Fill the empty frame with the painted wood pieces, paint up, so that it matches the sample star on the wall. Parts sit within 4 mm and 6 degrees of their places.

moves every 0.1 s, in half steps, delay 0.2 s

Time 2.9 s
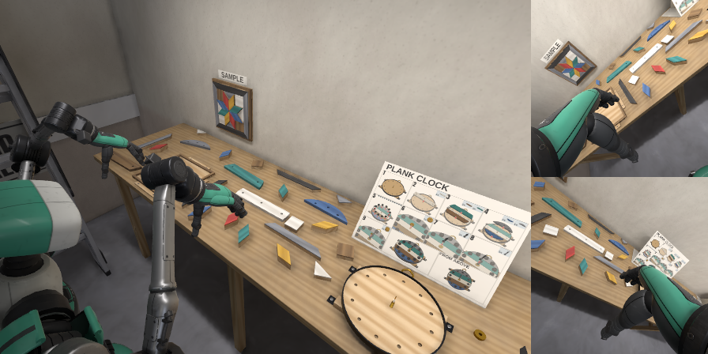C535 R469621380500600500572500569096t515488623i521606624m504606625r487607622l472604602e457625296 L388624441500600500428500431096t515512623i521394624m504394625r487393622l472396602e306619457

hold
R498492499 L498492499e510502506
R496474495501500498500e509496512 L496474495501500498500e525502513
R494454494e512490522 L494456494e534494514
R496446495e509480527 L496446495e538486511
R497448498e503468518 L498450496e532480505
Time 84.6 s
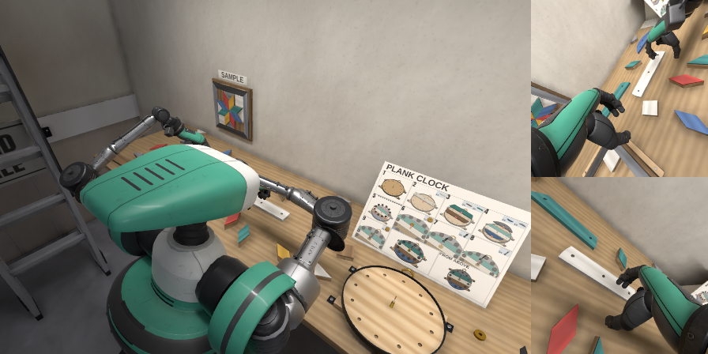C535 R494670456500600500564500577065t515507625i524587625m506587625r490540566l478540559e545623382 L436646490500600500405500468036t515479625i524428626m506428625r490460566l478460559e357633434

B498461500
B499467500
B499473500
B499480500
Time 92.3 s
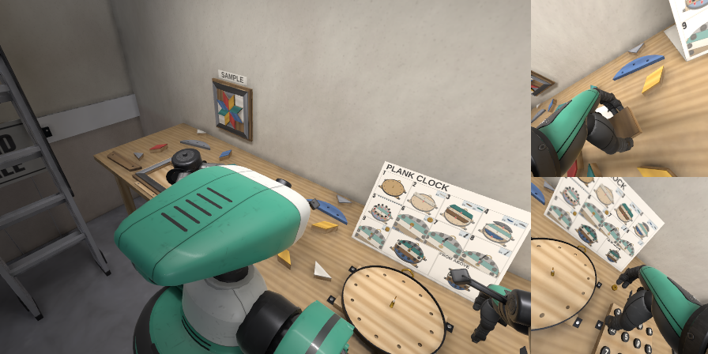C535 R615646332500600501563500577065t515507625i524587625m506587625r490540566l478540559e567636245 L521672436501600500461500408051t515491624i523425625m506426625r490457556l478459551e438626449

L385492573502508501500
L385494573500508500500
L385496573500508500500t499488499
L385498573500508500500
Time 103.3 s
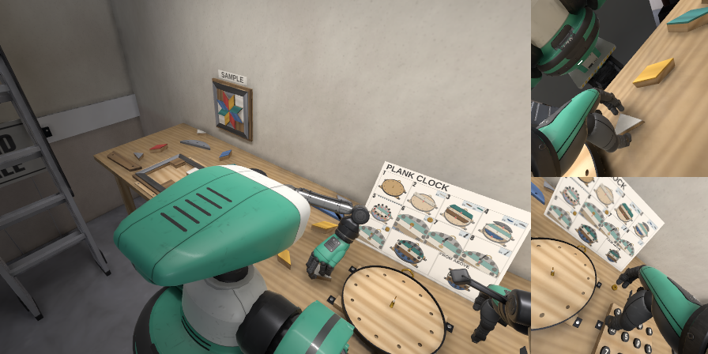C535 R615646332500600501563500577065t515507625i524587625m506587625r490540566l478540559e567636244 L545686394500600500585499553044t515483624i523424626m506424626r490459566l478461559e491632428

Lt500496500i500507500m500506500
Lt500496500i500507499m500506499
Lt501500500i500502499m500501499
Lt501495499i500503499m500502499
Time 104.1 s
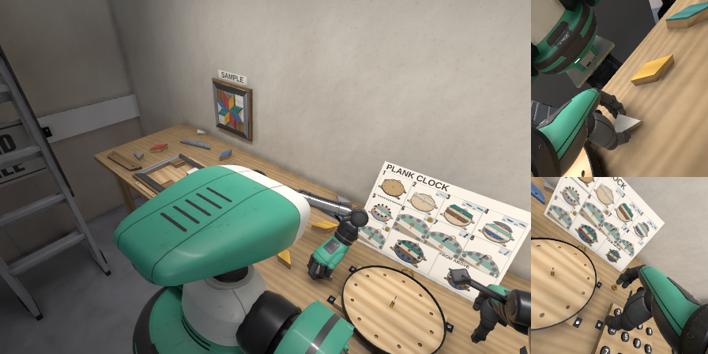C535 R615646332500600501563500577065t515507625i524587625m506587625r490540566l478540559e567636245 L545687394501600501585499553029t515477624i524434625m506433625r490459565l478461559e491633428

Lt501489497l501500498
Lr500500497l500500498
L500492500e500488500
L500480500r500499497l500500498
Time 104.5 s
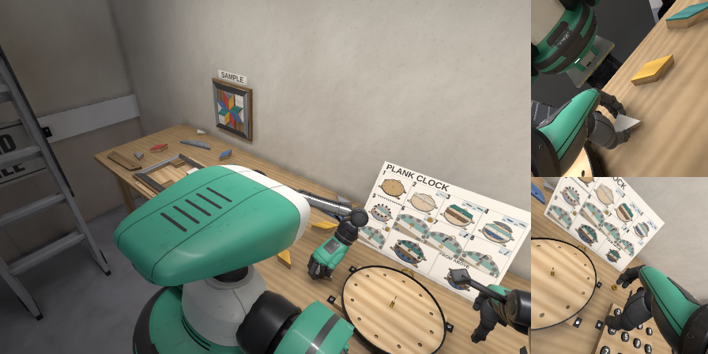C535 R615646332500600501563500577065t515507625i524587625m506587625r490540566l478540559e567636245 L545687394501600501585499553028t515476624i524435625m506433625r490460561l479460555e491633428

L498464499
L495452497500498500500r500499498l500499498
L482450498499490502500
L469458504499480502500
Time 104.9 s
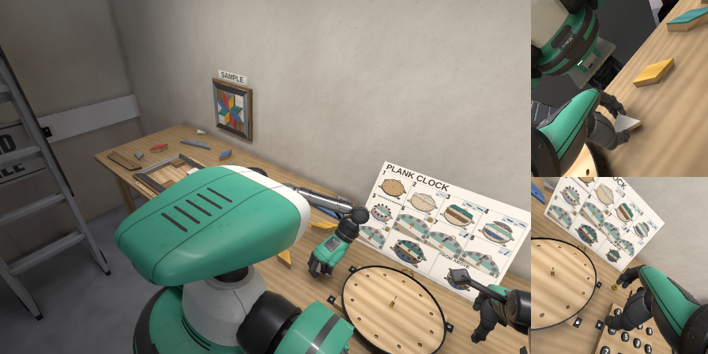C535 R615647332500600501563500577065t515507625i524587625m506587625r490540566l478540559e567636245 L545684394501600501585499553028t515477624i524435625m506433625r490459558l479460553e491630428

L451470522500462500500r499499499l500499499e436484550
L437482541500446500500e406488565
L427490558499432502500e377496570
L423494568499422502500e358500563
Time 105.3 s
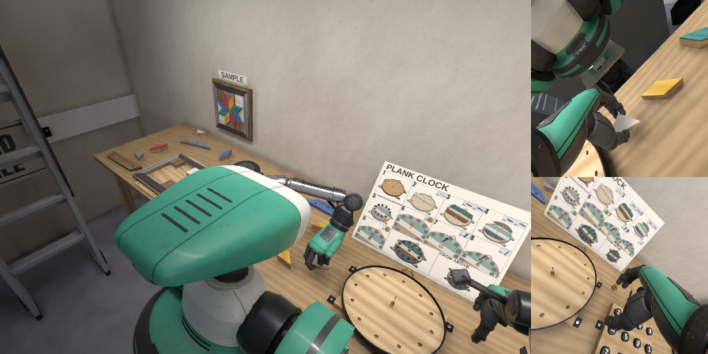C535 R615647332500600501563500577065t515507625i524587625m506587625r490540566l478540559e567636245 L539675395501600501576499564028t515477624i524435625m506433625r490458557l478459552e484627434

L422494574499418502500e348502550
L422494574498420499500e342504532
L422494574498420499500e339504514
L423494572499420502500
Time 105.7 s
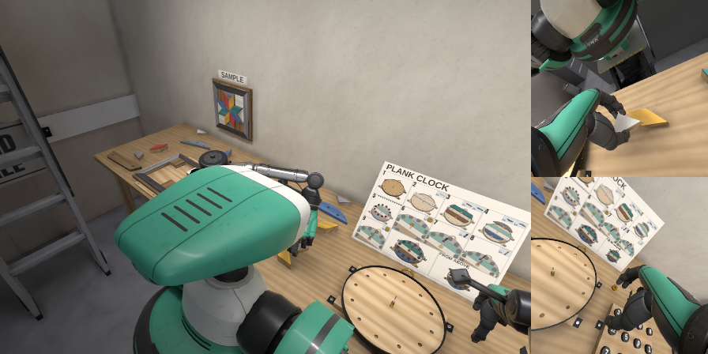C535 R615646332500600501563500577065t515507625i524587625m506587625r490540566l478540559e567636245 L524673408500600501533499594028t515477624i524435625m506433625r489458556l478458551e456626447

L423494572499420502500
L423494572500420500500
L420492573500420500500
L420492573500420500500
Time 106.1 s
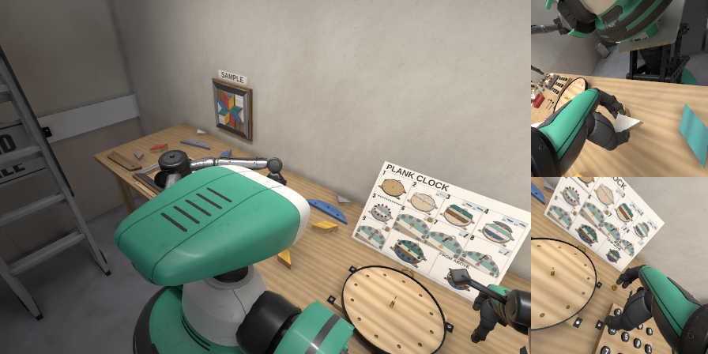C535 R615646332500600501563500577065t515507625i524587625m506587625r490540566l478540559e567636245 L507672423500600500476499597028t515477624i524435625m506433625r489458556l478458551e423628447

L422494574500420500500
L423494572499420502500
L423494572499420502500
L423494572500422500500
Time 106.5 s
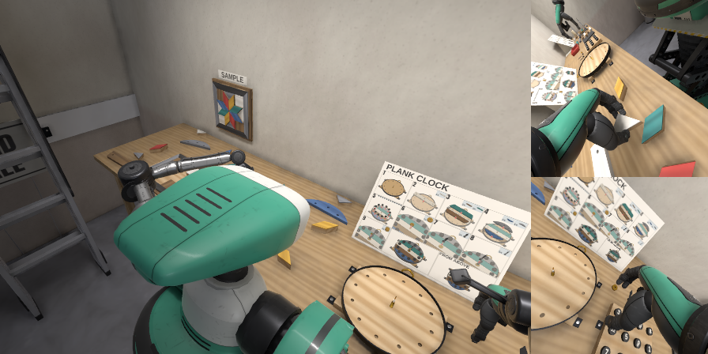C535 R615646332500600501563500577065t515507625i524587625m506587625r490540566l478540559e567636245 L491671438500600500426500567027t515477624i524435625m506433625r489458556l478458551e396632435

L423498572502422501500t502488498r500499499e439520427
L423500572502420501500e449520431
L423504572500420500500e458518434
L423506572500420500500e467512442
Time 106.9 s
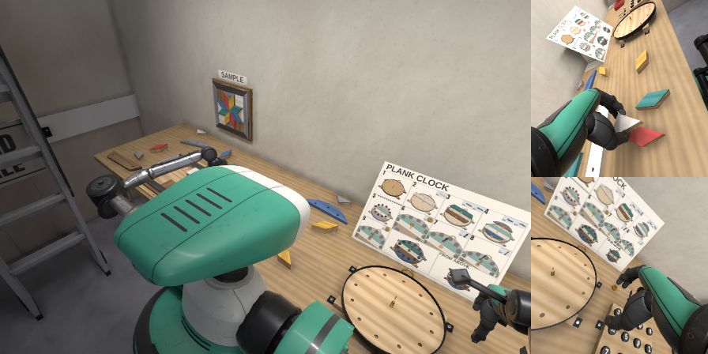C535 R615646332500600501563500577065t515507625i524587625m506587625r490540566l478540559e567636245 L474670453500600500401500516027t515477624i524435625m506433625r490457556l478458551e381635419

L421512571501420503500
L423510572502420501500
L424510573502420501500
L424510573500420500500e491498480
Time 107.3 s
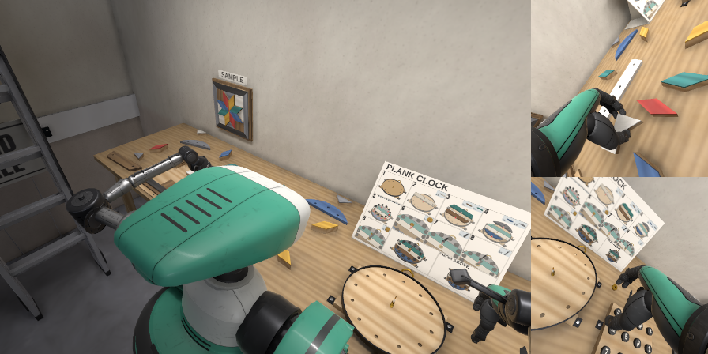C535 R615646332500600501563500577065t515507625i524587625m506587625r490540566l478540559e567636245 L458672468500600499409500458028t515477624i524435625m506433625r490457556l478458551e373638407

L423510572499420502500e495498492
L423510572501420503500e501494506
L424512573501420503500e505490515
L426512572501420503500e513492529
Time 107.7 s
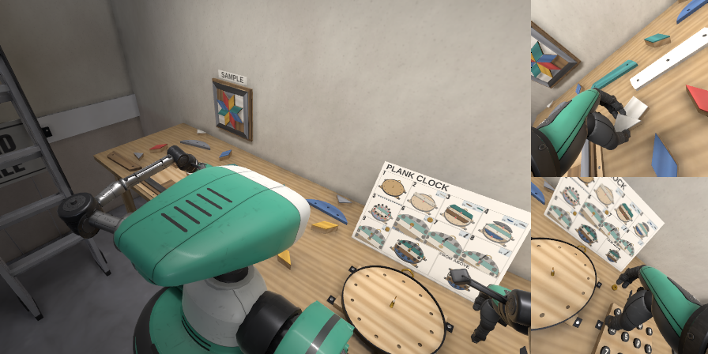C535 R615646332500600501563500577065t515507625i524587625m506587625r490540566l478540559e567636245 L442674483501600499447500415027t515477624i524435625m506433625r490457556l478458551e371638402

L427512573501418503500e518494539
L426510574501418503500
L424512573501420503500
L426510572501420503500
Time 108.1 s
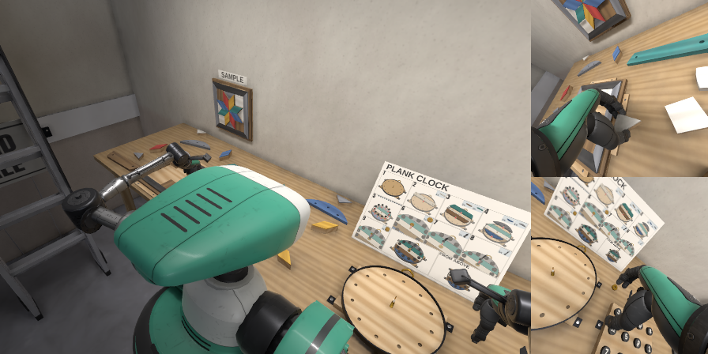C535 R615646332500600501563500577065t515507625i524587625m506587625r490540566l478540559e567636245 L426676498501600499502499400027t515477624i524435625m506433625r490457556l478458551e373636407

L433510567501426503500
L442508560499434502500
L458506545499452502500
L473504528501470503500
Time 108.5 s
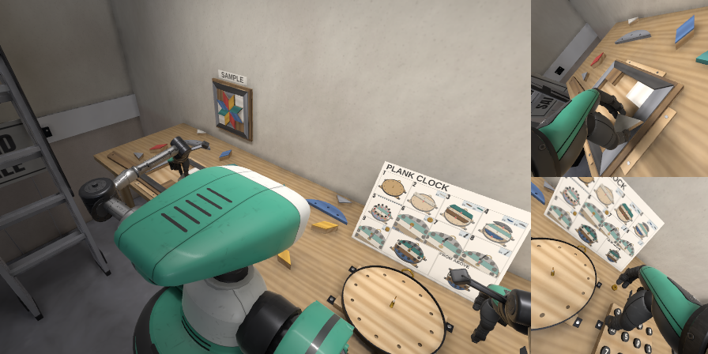C535 R615646332500600501563500577065t515507625i524587625m506587625r490540566l478540559e567636245 L409678512501600500556500417027t515477624i524435625m506433625r490457556l478458551e380634418

L490502513501486503500
L498500503
L502500501500498500500
hold
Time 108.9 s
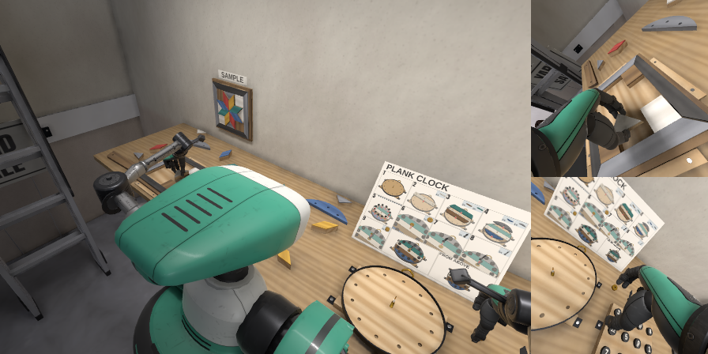C535 R615646332500600501563500577065t515507625i524587625m506587625r490540566l478540559e567636245 L403679519500600500575500434027t515477624i524435625m506433625r490457556l478458551e385634425

hold
hold
L500504500
L502510501499498497500
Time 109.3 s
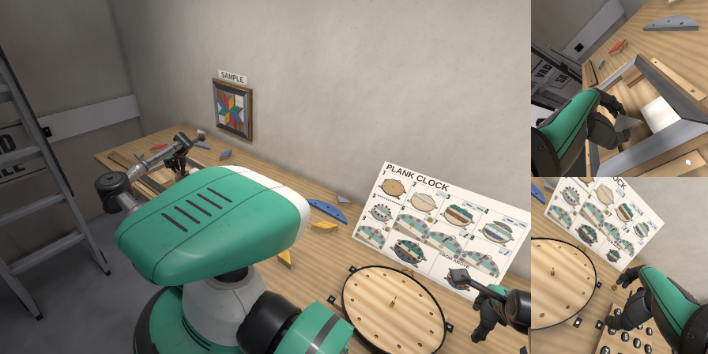C535 R615646332500600501563500577065t515507625i524587625m506587625r490540566l478540559e567636245 L403679519500600500575500434027t515477624i524435625m506433625r490457556l478458551e385634425

L502516501
L502520501
L500520500
L500518500
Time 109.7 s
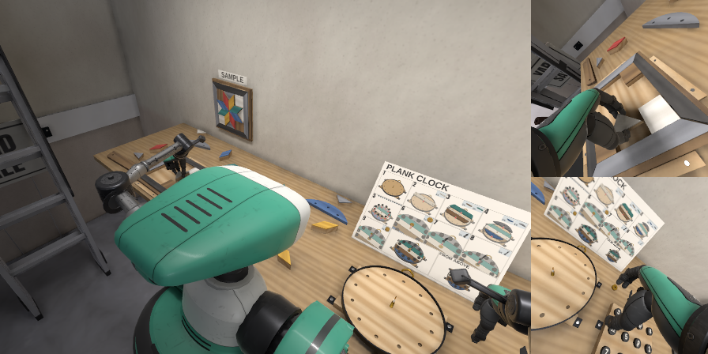C535 R615646332500600501563500577065t515507625i524587625m506587625r490540566l478540559e567636245 L403682519501600500576499435027t515477624i524435625m506433625r490457556l478458551e386634425

L500514500t500488497m500505499
L500508500
L501504498
hold
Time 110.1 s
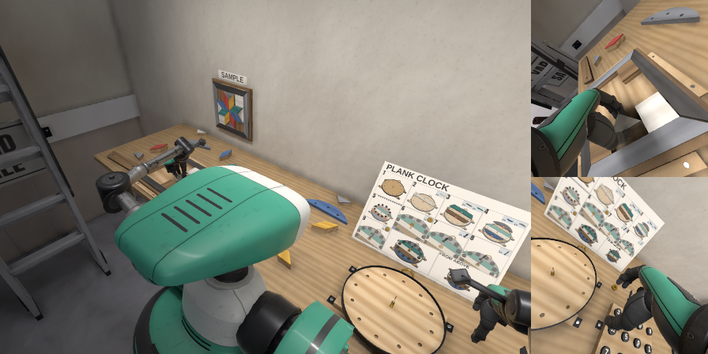C535 R615646332500600501563500577065t515507625i524587625m506587625r490540566l478540559e567636245 L403685519501600500576499435027t515476624i524435625m506433625r490457556l478458551e386634425

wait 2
L499500502t501494499i499503499m500503499
L499502502t500500501i500501500m500501500
L500502500t500501500i500499500m500499500
Lt500501500i500498500m500498500
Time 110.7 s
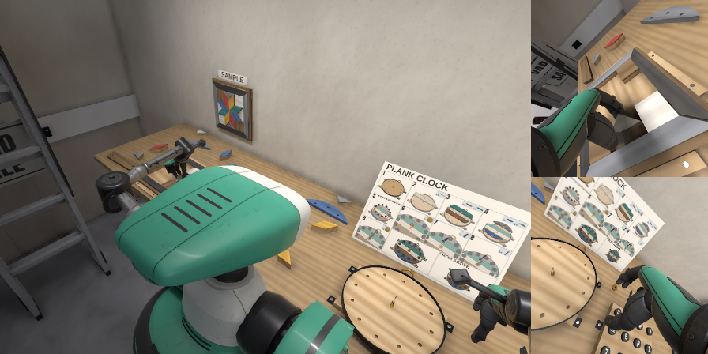C535 R615646332500600501563500577065t515507625i524587625m506587625r490540566l478540559e567636245 L403686519501600500576499435028t515476624i524435625m506433626r490457556l478458551e386635425

Lt500501499i500497500m500497500
Lt500502500i500497500m500497500
Lt500505500i500493500m500494500r500501504l501502502
L500496500496500495500t500503500l500501503
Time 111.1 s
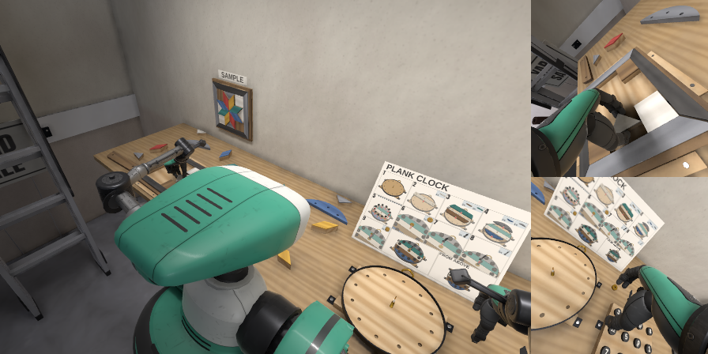C535 R615646332500600501563500577065t515507625i524587625m506587625r490540566l478540559e567636245 L403686519501600500576499435033t515479624i524432626m506430626r490457556l478458551e386635425

L496490502487500487500t500501500r500502507l501502506
L495488504480500479500l500501504
L497490505477502472500r500499503l500500502
L503492499481502477500r500500502l500500502
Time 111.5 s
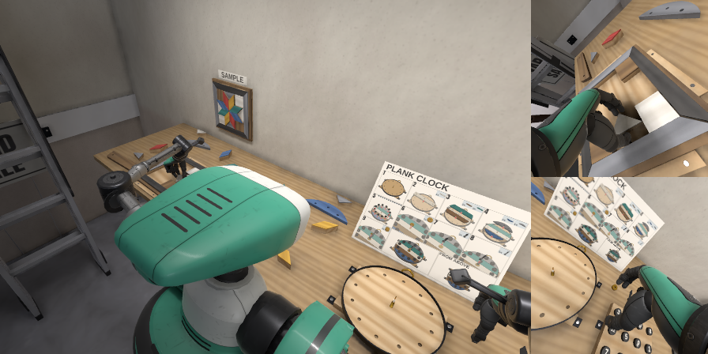C535 R615646332500600501563500577065t515507625i524587625m506587625r490540566l478540559e567636245 L403685519507600494576490435042t514482624i524426626m506425626r490459562l478460556e386634426

L512494491r500500502l501501502
L519496484498500496500l501501502
L523498479r500501501
L519500481r500501501
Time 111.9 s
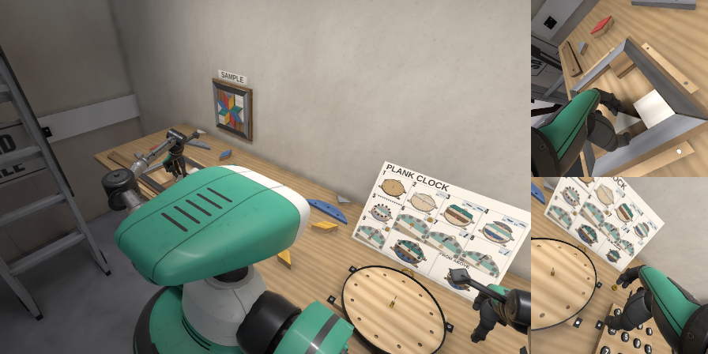C535 R615646332500600501563500577065t515507625i524587625m506587625r490540566l478540559e567636245 L405684518520597483573474437042t514482624i524425626m506425626r490459565l478461559e389634429

L516500486
L510500492
L500498500
L495492504m500502499
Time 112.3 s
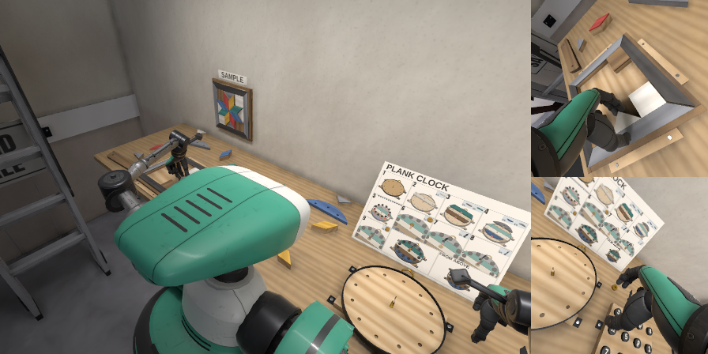C535 R615646332500600501563500577065t515507625i524587625m506587625r490540566l478540559e567636245 L409684515520597483573474437042t514482624i524425626m506424626r490460566l479461559e387634427

L496478502
L497474501m500501500
L499482502
hold
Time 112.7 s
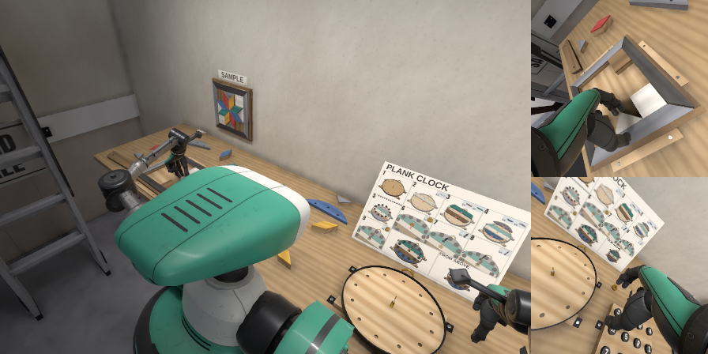C535 R615646332500600501563500577065t515507625i524587625m506587625r490540566l478540559e567636245 L408681515520596483573474437041t514482624i524425626m506426625r490460566l479461559e387634427

L500500500
hold
L501498498
L500492500
L500482500504500505500
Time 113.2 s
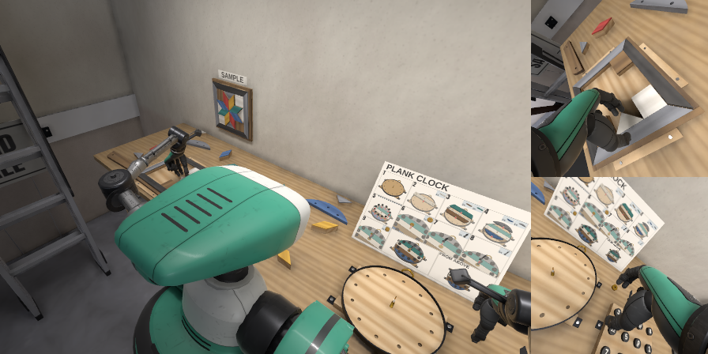C535 R615646332500600501563500577065t515507625i524587625m506587625r490540566l478540559e567636245 L408680515520596483573474437041t514482624i524425626m506426625r490460566l479461559e388634427

L501472498509500512500
L504466498515500518500
L505464496518500520500
L502468497518500520500
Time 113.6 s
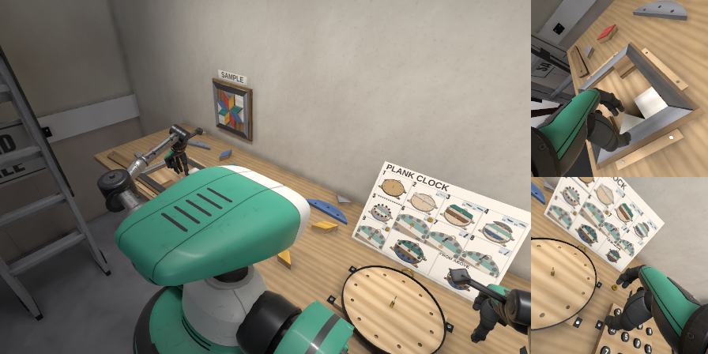C535 R615646332500600501563500577065t515507625i524587625m506587625r490540566l478540559e567636245 L408676515515598487574480436041t514482624i524425626m506426625r490460566l479461559e387634427

L502478497516500517500
L501488498510500511500
hold
L500498500501500503500
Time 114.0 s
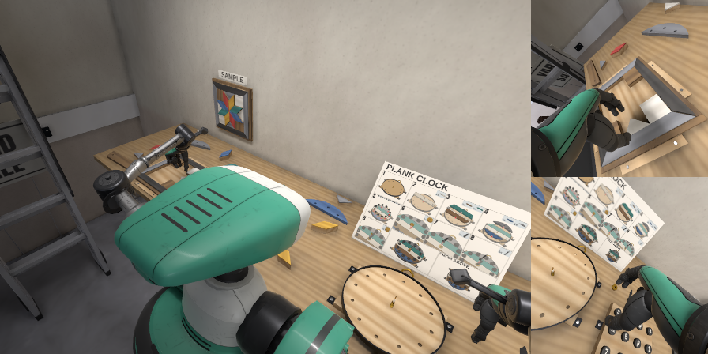C535 R615646332500600501563500577065t515507625i524587625m506587625r490540566l478540559e567636245 L408670515502600499575498434041t514482624i524425626m506426625r490460566l479461559e386633425

hold
hold
B500502502
B500510506
